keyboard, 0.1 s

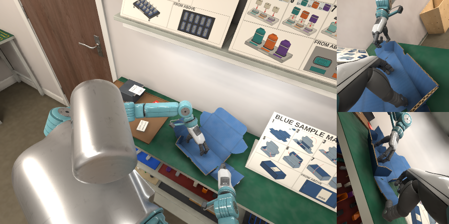R 283 879 382, 35 87 35, 3 -39 92, 30, tips 15 15 107, 16 78 107, 6 43 74. L 166 895 553, 2 100 0, -69 1 72, 82, tips 15 3 124, 20 -94 125, 2 -94 124. Base. Camera 1741, 3 75 66, 100 -3 0

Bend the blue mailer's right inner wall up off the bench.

R> a2 r8 w4 i1 q1 l2 x1 L> x3
